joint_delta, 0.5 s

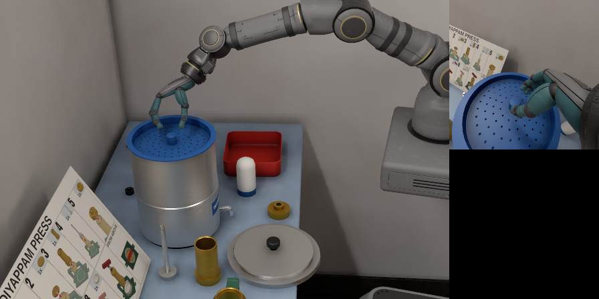R joints -19 52 -9 55 49 41 -17, 653 260 1026, -13 49 -87, 97 25 0, 37, tips 12 15 104, 17 64 105, 4 64 105. Torso joints 583. Base. Camera 90 1483 1780, 28 -80 -53, -95 -31 -5

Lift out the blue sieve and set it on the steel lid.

R502519519518513463472492t501502500i500498500m500498500
